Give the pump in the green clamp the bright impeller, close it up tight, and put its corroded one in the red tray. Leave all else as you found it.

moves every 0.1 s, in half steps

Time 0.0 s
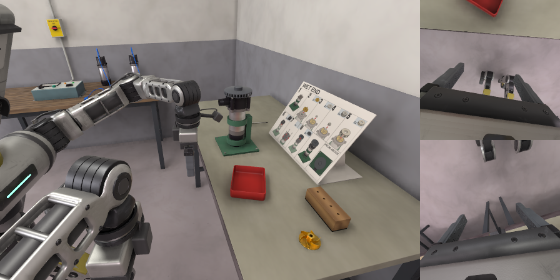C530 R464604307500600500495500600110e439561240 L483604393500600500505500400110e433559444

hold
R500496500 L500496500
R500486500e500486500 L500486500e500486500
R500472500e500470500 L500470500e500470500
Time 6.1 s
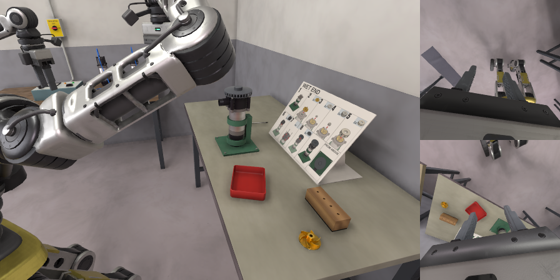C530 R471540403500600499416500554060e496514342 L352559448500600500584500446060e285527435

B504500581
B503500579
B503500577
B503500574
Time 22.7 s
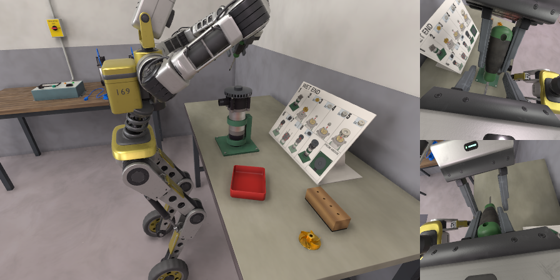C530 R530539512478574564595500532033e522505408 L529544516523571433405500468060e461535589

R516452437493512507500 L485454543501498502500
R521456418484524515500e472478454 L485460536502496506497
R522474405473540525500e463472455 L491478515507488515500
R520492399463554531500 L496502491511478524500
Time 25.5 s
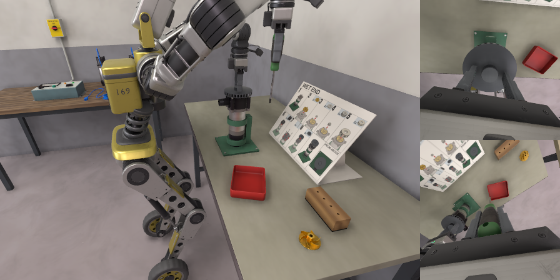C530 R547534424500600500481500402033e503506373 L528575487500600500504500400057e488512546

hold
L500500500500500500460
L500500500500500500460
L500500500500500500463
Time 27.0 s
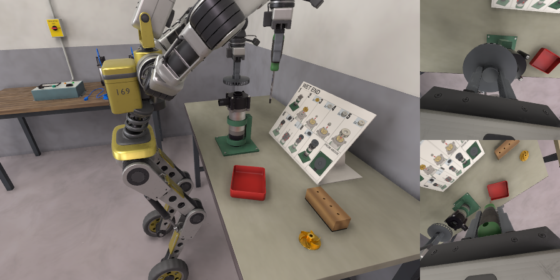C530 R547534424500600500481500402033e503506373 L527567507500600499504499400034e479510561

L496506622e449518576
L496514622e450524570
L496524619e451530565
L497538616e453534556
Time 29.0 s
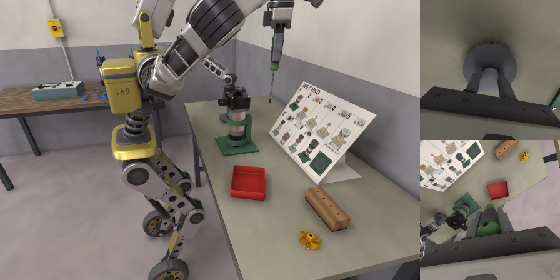C530 R547534424500600500481500402033e503506373 L525638560500600500504500400034e468548586

hold
L500500500
hold
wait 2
R488502522 L498474501
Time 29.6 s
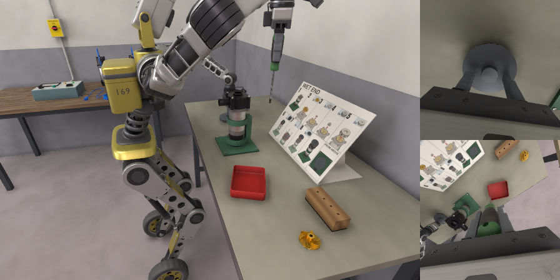C530 R547534424500600500481500402033e503506373 L525638560500600500504500400058e468548586

R475504547500498500500 L498444501e490470507
R465506571500496500500 L498416497e484456508
R458510587500494500500 L494400494500502500500e475448509
R455512596500494500500 L487392492500504500500e470452510
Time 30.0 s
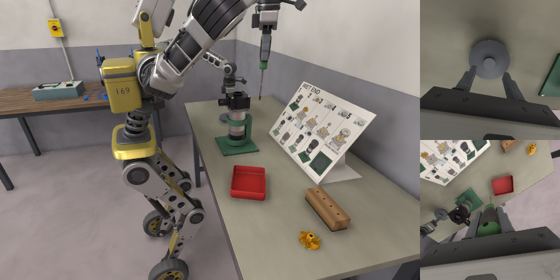C530 R540536438500600500484500401033e504501379 L525621560500600500503500400058e464539588

R451510598501494502500 L481390489498506501500e469452508
R450510599501494502500 L476390485498508501500
R451510598 L474392481501508502500
R454510594500496500500 L473394480501508502500
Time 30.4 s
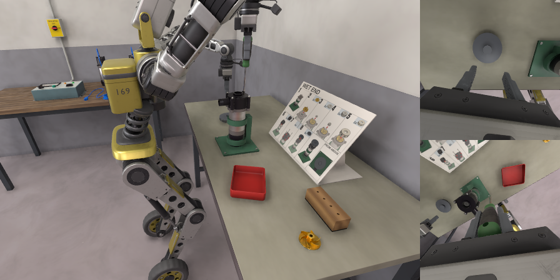C530 R529538459500600499488499401033e507494392 L520597556500600500498500400058e457529590

R455508589500494500500e500472569 L473394480500508500500e475458497
R464506573e498478559 L473392480498510501500e477458494
R476504551503498501500e498488542 L471394481499510503500e480460491
R489504526 L473396480501508502500
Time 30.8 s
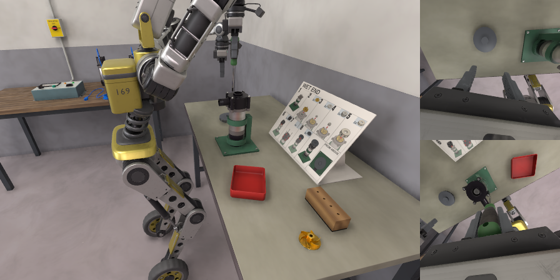C530 R521540475500600499491499400033e507490405 L513574552500600500491500400058e451520589

L473402480500508500500
L479422485500506500500
L486444490501504502500
L494472494
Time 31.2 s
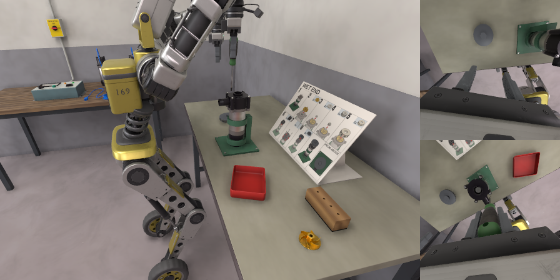C530 R521540476500600500491500400033e507490406 L509556549500600500486500401058e449515587

L498492497498502501500
hold
hold
R504522500
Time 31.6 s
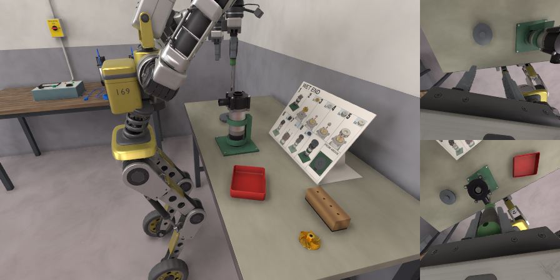C530 R521540476500600500491500400033e507490406 L508555548500600500486500401058e449514587

R507544500
R506542498
R502526499500492500500
R500512500500454500500
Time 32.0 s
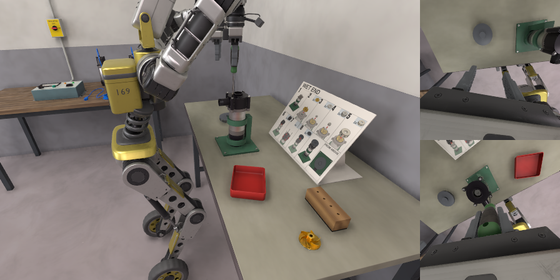C530 R522547476500600500493500400033e509492405 L508555548500600500486500401058e449514587

R499510503500416500500
R499510503498398501500e531528499
R499510503500390500500e529528500
R498510501501388502500e528530499
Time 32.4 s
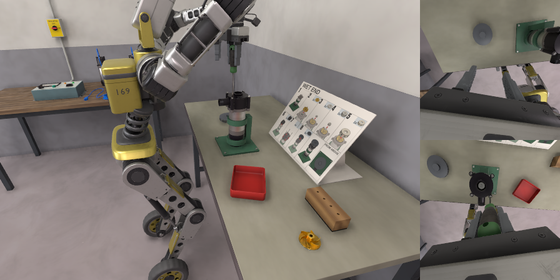C530 R522547477500600500559500419033e515497405 L508555548500600500486500401058e449514587

R500510500501392502500e528530499
R500510500501392502500e529532500
R500510500500392500500e527532501 L501500502
R497510499500392500500e524532504
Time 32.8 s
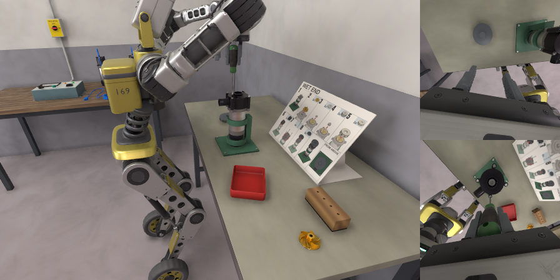C530 R521547477500600500599500488033e520503405 L508555548500600500486500401058e449514587

R499510498500392500500e521530503
R499510498498392501500e521530503
R501510497499392503500e522530505
R501510497499392503500e521530503
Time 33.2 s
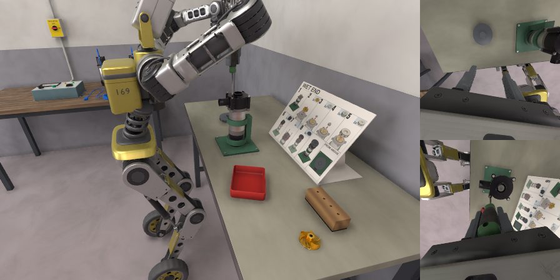C530 R521547477500600500583500555033e524508406 L508555549500600500486500401058e449514587

R501510497500392500500e519530504
R501510497500392500500e511520502
R502510499498392501500e506512501
R502510499498392501500e503506498
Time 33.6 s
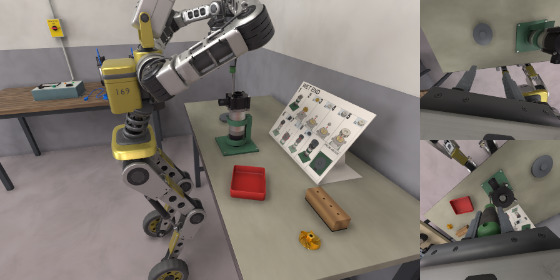C530 R521547476500600500508500600033e527512407 L508555549500600500486500401058e449514587

R503510498500392500500e503506498
R503510498501392502500e502506496
R503508498500400500500e501504497
R502496499500438500500e498498501
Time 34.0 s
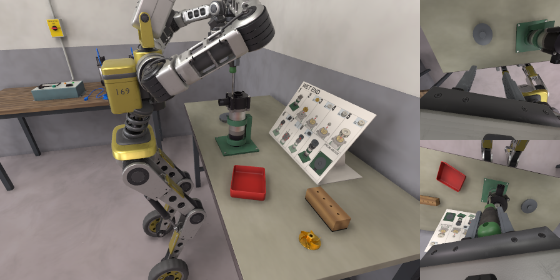C530 R521547476500600500435500576033e527512406 L508555549500600500486500401058e449514587

R500486500500484500500e489480498
R500484500500544500500e477462494
R498492501500590500500e474462493
R499498503500610500500e476468496
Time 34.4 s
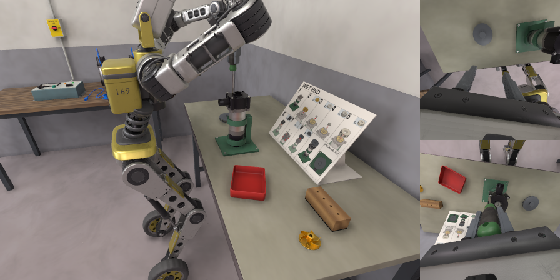C530 R521545476500600500456500590033e523506405 L508555549500600500486500401058e449514587

R499500503500612500500
R499498503500612500500
R499498503499614498500e474468500
R499500503499614498500
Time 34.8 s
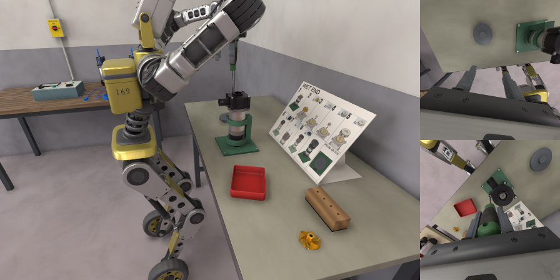C530 R521545476500600500539500592033e518500405 L509555549500600500486500401058e449514587

R499500503500614500500e471468500
R503500501502614499500
R503498501501612497500
R501500502500612500500
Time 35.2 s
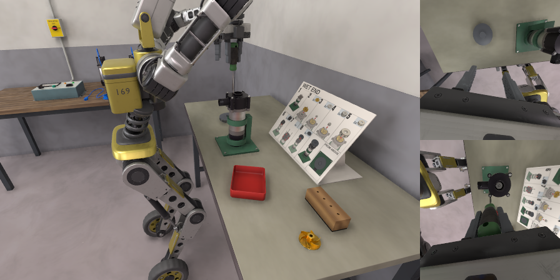C530 R521545477500600500595500530033e512494405 L509555549500600500486500401058e449514587

R501500502500614500500
R503500501500614500500
R502498499499614498500
R503498498499614498500e479484504
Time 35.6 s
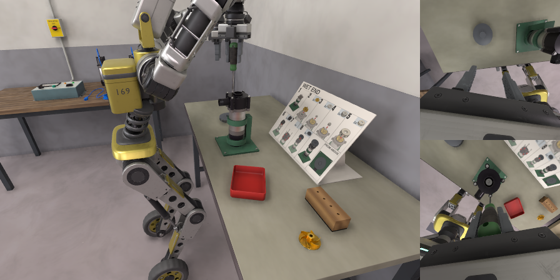C530 R522545477500600500585500447033e506489406 L509555549500600500486500401058e449514587

R503498498500612500500e494496502
R502500499500612500500e502502499
R502500499500614500500e503502498
R501500497499614498500e503502498
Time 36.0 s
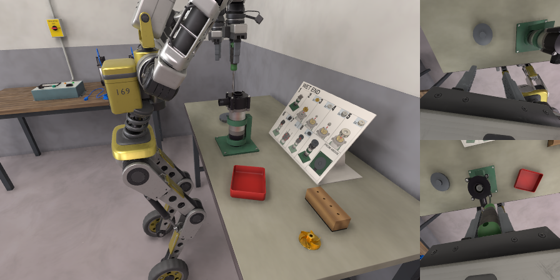C530 R522545476500600500515500401033e505488406 L509555549500600500486500401058e449514587

R501500497499614498500e501502497
R499500498500614500500e499500498
R499498498500606500500e498498497
R499498498500566500500
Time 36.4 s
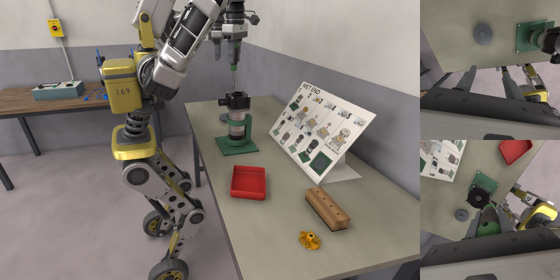C530 R522545476500600500436500423033e505488406 L509555549500600500486500401058e449514587

hold
hold
R500500500500500500500
R500502500
R500514500
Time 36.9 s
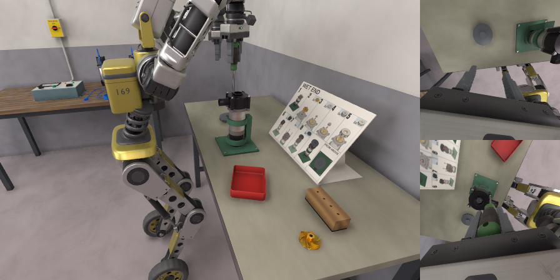C530 R522545476500600500429500430033e505488406 L509555549500600500486500401058e449514587

R500524500500492500500
R500518500500452500500
R501510502500410500500
R501510502499390503500
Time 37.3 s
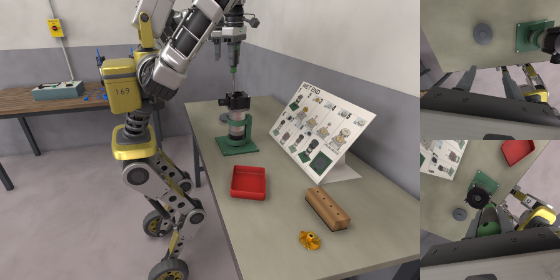C530 R522547476501600500457500410033e509491405 L508555549500600500486500401058e449514587

R501510502499386503500
R501510502501384502500
R500510500501384502500e531532499
R498510501500386500500e525528503
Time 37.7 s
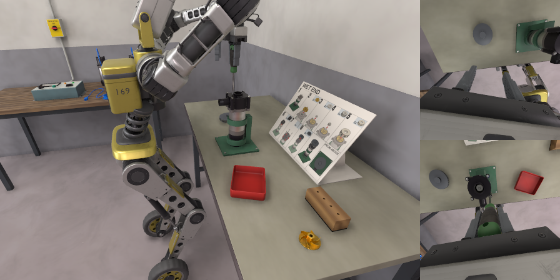C530 R522547477500600500540500409033e516498405 L508555549500600500486500401058e449514587

R498510501500386500500e527532501
R500510500498384501500e528534503
R500510500499384503500e527532504
R500510500499384503500e524532504
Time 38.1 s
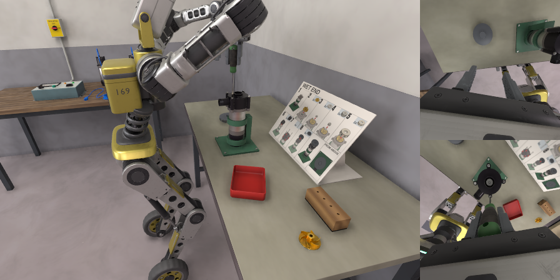C530 R521547477500600500596500471033e521504406 L508555549500600500486500401058e449514587

R499510498500384500500e522532505
R499510498500384500500e522532505
R499510498498386501500e520532506
R501510497498386501500e518528505
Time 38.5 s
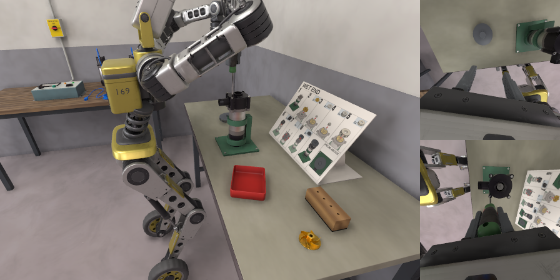C530 R521547477500600500584500554033e526510407 L508555549500600500486500401058e449514587

R501510497498384501500e509514499
R501510497500384500500e502506496
R501510497500384500500e502506496
R503510498498384501500e501502497
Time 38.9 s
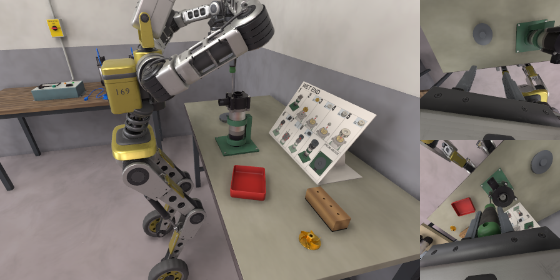C530 R520547476500600500514500599033e526512407 L508555549500600500486500401058e449514587

R503510498498386501500e503506498
R503510498498386501500e503506498
R503508498500392500500e502504499
R502496499500432500500e495492496
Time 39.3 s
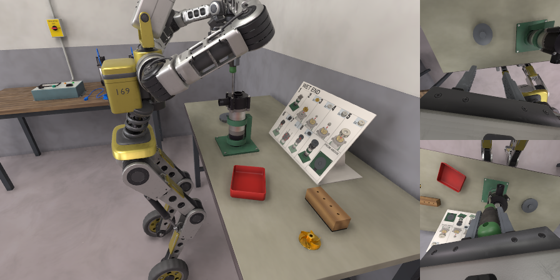C530 R521547476500600500436500576033e527512406 L508555549500600500486500401058e449514587

R502486499500482500500e486478497
R500484500500542500500e481468496
R497492502500590500500e478468495
R499498503500610500500e478470495
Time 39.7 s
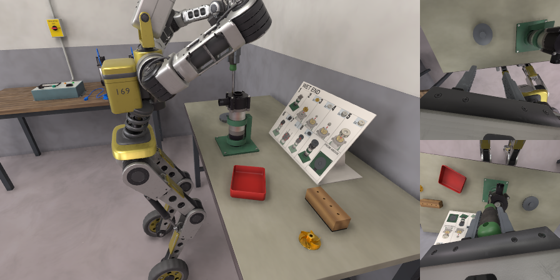C530 R521545476500600500456500590033e523506406 L508555549500600500486500401058e449514587

R499500503500614500500
R499500503500614500500
R499500503499614498500e475468497
R501498502500614500500
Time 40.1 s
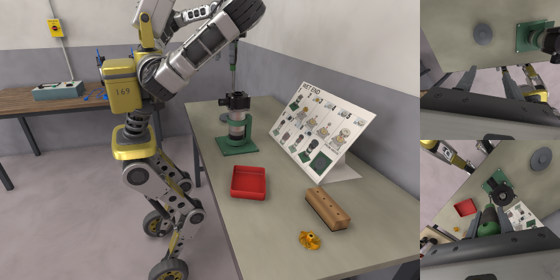C530 R521545476500600500540501592033e518500405 L509555549500600500486500401058e449514587

R501498502502612499500e470468498
R501500502502612499500
R501500502499614498500
R501500502500614500500
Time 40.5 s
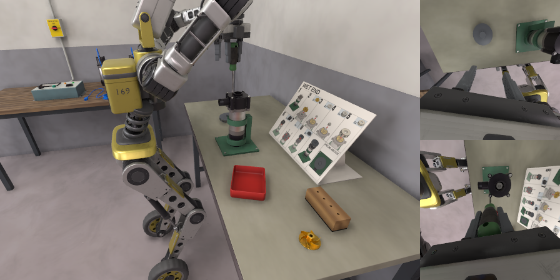C530 R521545477500600500595500530033e512494405 L508555549500600500486500401058e449514587

R503498501500614500500
R502498499500614500500
R502500499499612498500
R502500499499612498500e480484506
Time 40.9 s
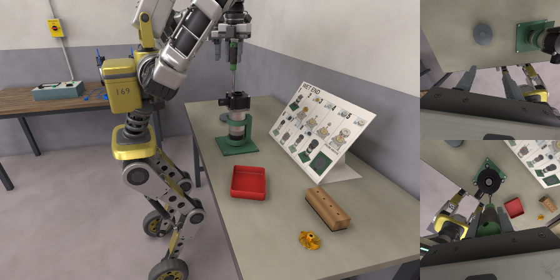C530 R522545477500600500585500447033e506489406 L509555549500600500486500401058e449514587

R502498499500614500500e494496502
R503498498500614500500e502502499
R503500498500614500500e503504498
R501500497499614498500e497498499
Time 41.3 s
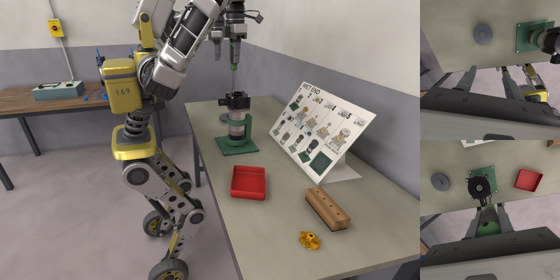C530 R522545476500600500515500401033e505488406 L509555549500600500486500401058e449514587

R499500498499614498500e499498498
R499500498500612500500e503502498
R501500497500604500500e502502496
R499500498500566500500
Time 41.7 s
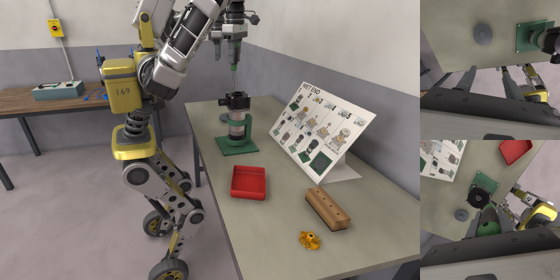C530 R522545476500600500437500423033e505488406 L509555549500600500486500401058e449514587

R499498498500524500500
R500498500
hold
R500504500
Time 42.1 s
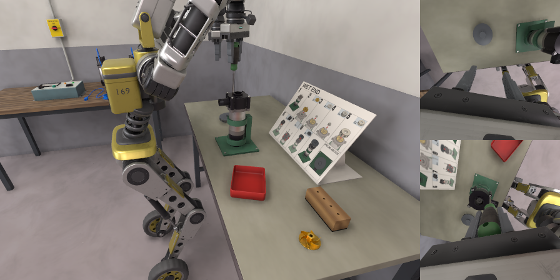C530 R522545476500600500429500430033e505488406 L509555549500600500486500401058e449514587

R498514501
R500522500500492500500
R501516502500452500500
R501510502500410500500
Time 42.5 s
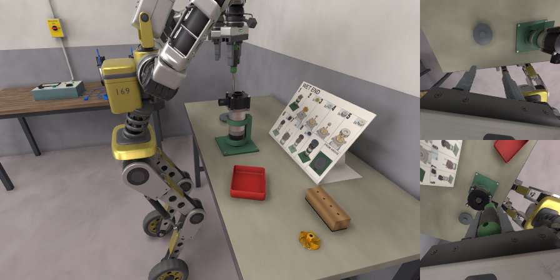C530 R522547476500600500440500420033e507490406 L508555549500600500486500401058e449514587

R502510503499390503500
R502510503499386503500
R501510502501386502500
R498510501501384502500e529532498
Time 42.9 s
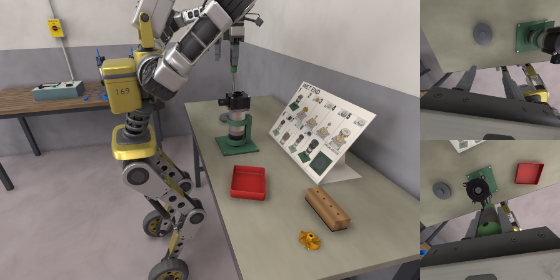C530 R522547477500600500519500402033e515497405 L508555549500600500486500401058e449514587

R498510501501384502500e526530500
R498510501501386502500e527532501
R498510501501386502500e527534501
R498510501501384502500e525532503
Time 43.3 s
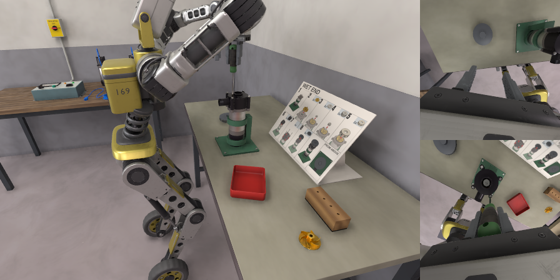C530 R521547477500600500587500451033e520503406 L508555549500600500486500401058e449514587

R498510501501384502500
R500510500499384503500
R500510500501384502500
R499510498500384500500e519530504
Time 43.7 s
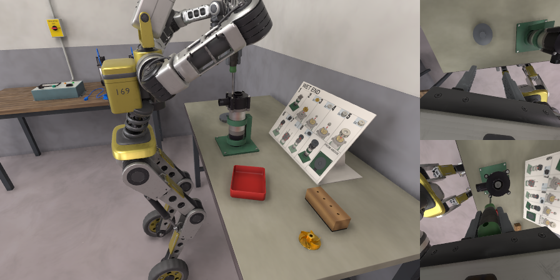C530 R521547477500600500594500535033e525509407 L508555549500600500486500401058e449514587

R499510498500386500500e514524503
R499510498500386500500e506512498
R502510499499384503500e502504496
R502510499499384503500e502504496
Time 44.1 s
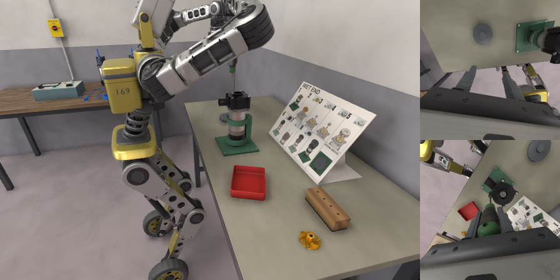C530 R521547476500600500535500594033e527512407 L508555549500600500486500401058e449514587

R502510499500384500500e500502496
R501510497500384500500e502508496
R503510498500384500500e502504496
R503508498499392503500e503506498
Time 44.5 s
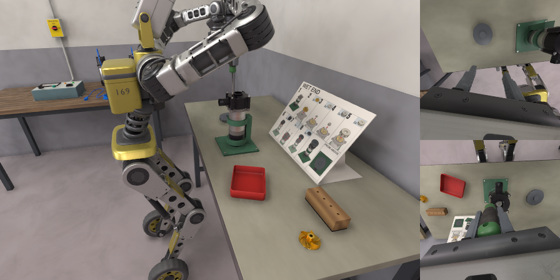C530 R521547476500600500451500587033e526512407 L508555549500600500486500401058e449514587

R502496499500434500500e497494499
R500486500500484500500e486480497
R500484500500542500500e481470496
R498492501500590500500e478468495
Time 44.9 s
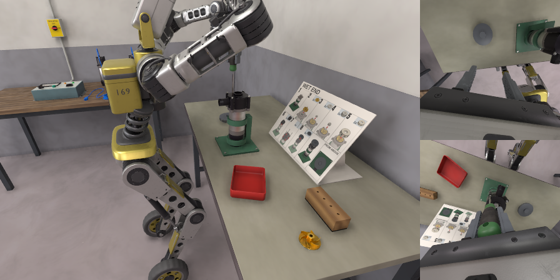C530 R521545476500600500439500579033e524508406 L508555549500600500486500401058e449514587

R499498503500610500500e478468495
R499500503500612500500
R499500503500614500500
R499500503499614498500e475468497
